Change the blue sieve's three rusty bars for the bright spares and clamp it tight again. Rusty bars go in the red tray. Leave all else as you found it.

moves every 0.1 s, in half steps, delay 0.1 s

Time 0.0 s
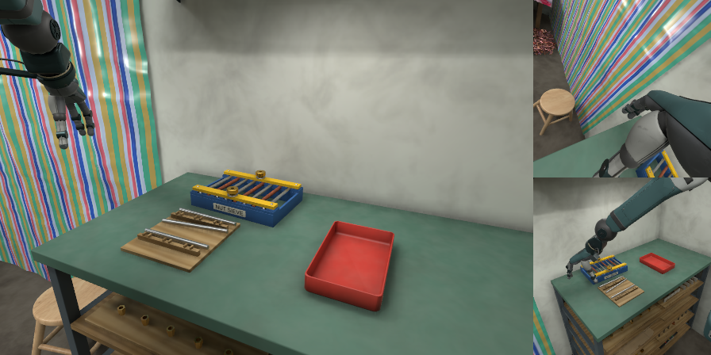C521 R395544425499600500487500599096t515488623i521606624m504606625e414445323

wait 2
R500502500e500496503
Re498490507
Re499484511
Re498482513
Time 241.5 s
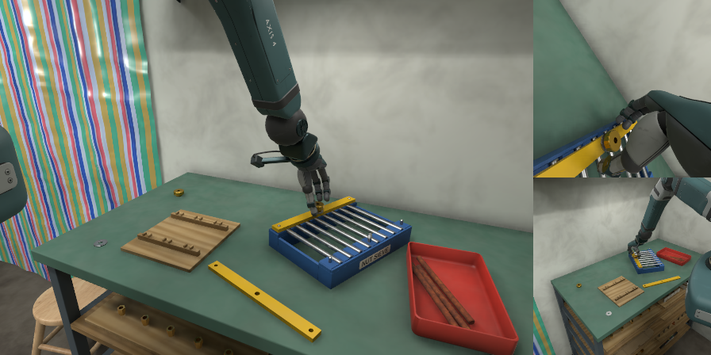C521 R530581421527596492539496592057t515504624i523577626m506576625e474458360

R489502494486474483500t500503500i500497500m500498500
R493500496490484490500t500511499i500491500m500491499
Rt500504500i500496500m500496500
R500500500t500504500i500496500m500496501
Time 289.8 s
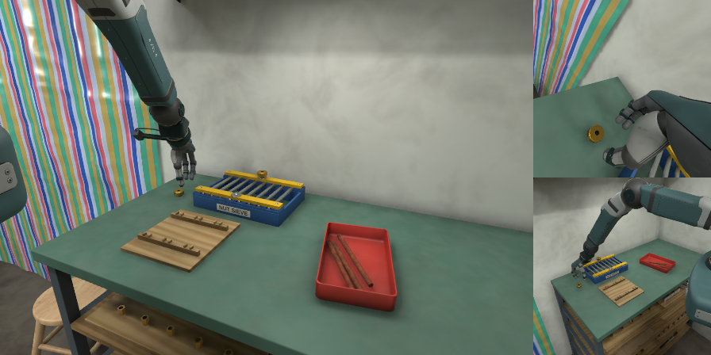C521 R442586470501600494512505599043t515517624i524576626m506576625e432468383

R486514501500498500500
R475526502500496500500
R472534503500494500500
R476534504
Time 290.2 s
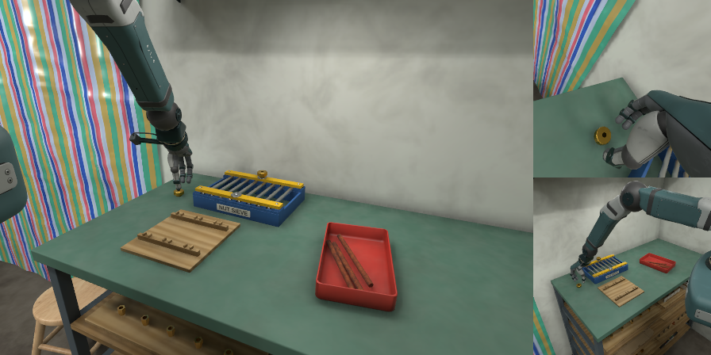C521 R438589470501600494511506599043t515517624i524576626m506576625e431470384

R487530500
R496520499
R498512499
hold
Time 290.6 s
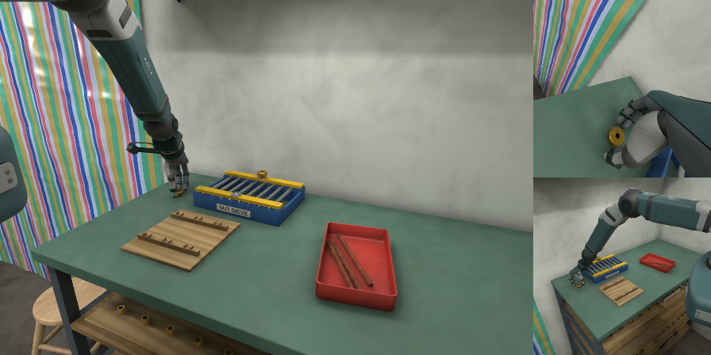C521 R436595470501600494509506599043t515518624i524576626m506576625e430475385

hold
Rt500505500i500494500m500495500
hold
Rt500505500i500494500
Rt500504500i500494500m500495500
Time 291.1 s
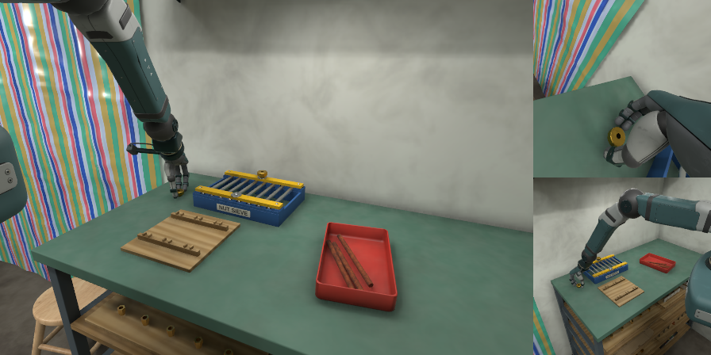C521 R436595470501600494509505599036t515521624i524572626m506573625e430476385

Rt500504500i500494500
Rt500504500i500494500m500495500
Rt500504500i500494500m500495500
Rt500499500i500499500m500495500
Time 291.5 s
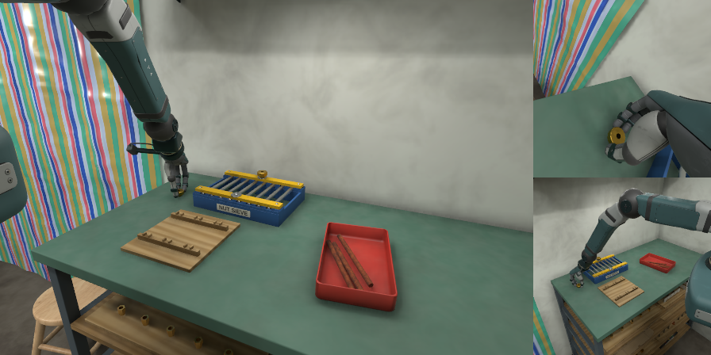C521 R436595470501600494509505599027t515525624i524565626m506568625e430476385

Rt500499500m500495500
Rt500506499i499496499m500499500
Rt501514497i499492498m500498498
Rt501515497m500498498
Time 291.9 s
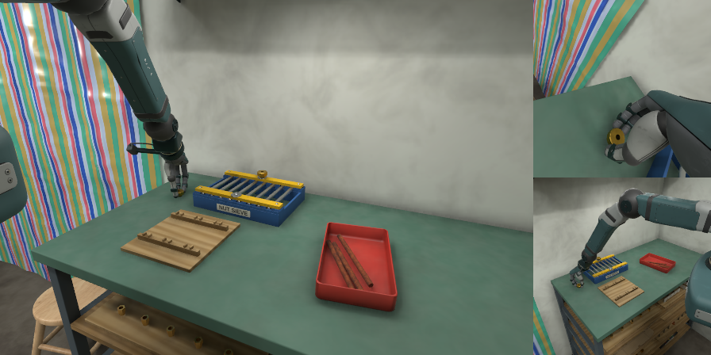C521 R436595470501600494509505599025t515523625i524564626m506564626e430476385

R500498500i499493498m500496498
R500492500i499492498m500495498
R500484500
R500482500t502513497
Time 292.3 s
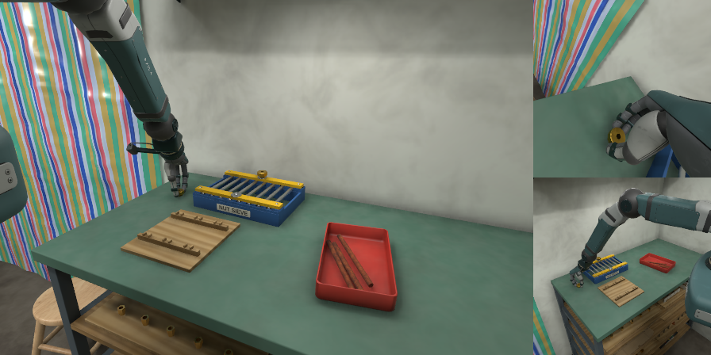C521 R436595470501600494509505599023t515526624i524563626m506565625e430475385

R500484500
Rt502515496i498491497m500494498
R500496500t503516496m500493498
Rt503517496i498490497
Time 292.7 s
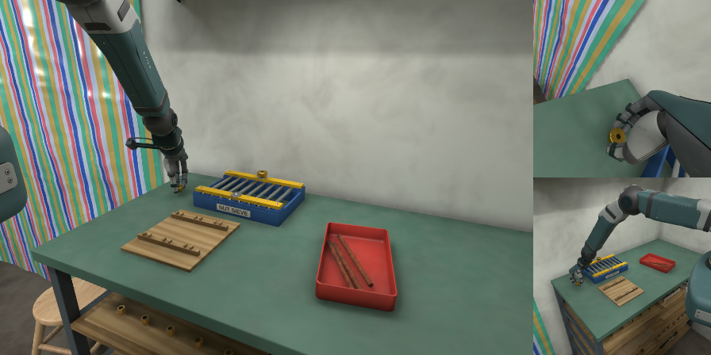C521 R436592470501600494509505599022t515526624i524562626m507565625e430473385

hold
R500490500
R500466500
R503442500
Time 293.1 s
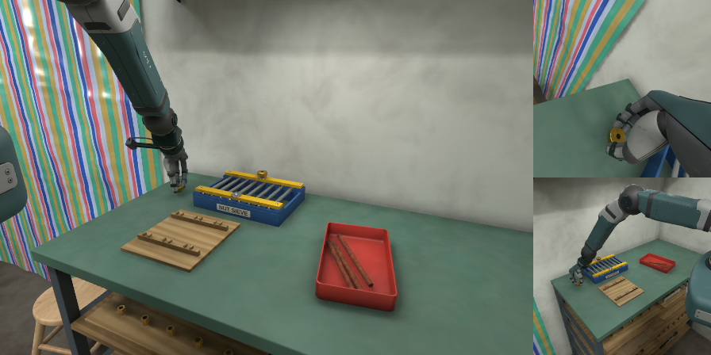C521 R436591470501600494509505599022t515526625i524563626m507565625e430472384

R507424495
R515420489500502500500
R535432477500506500500
R555452465500510500500
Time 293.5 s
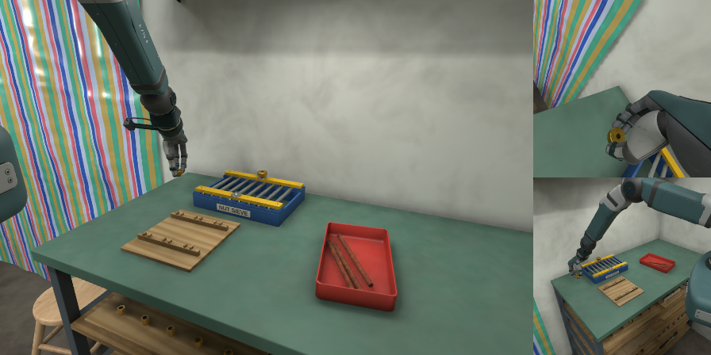C521 R437577469501600495510505599022t515526625i524563626m507565625e430461381

R574474455499514502500
R585490448497516500500
R591500443497518500500
R592500441500518500500
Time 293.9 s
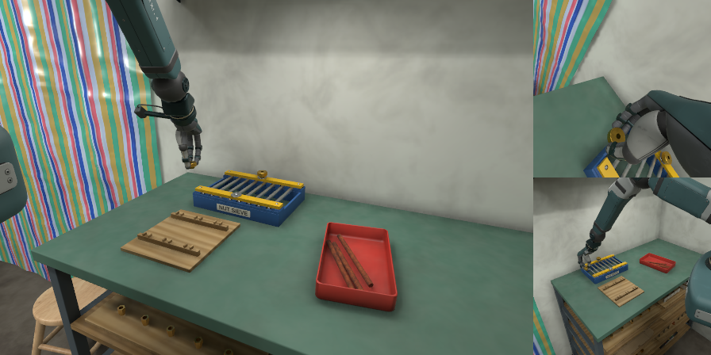C521 R451571461500600494519505598022t515527625i524563626m507565625e436451377

R594500440500518500500
R592502441500518500500
R591508443500518500500
R580518450500516500500
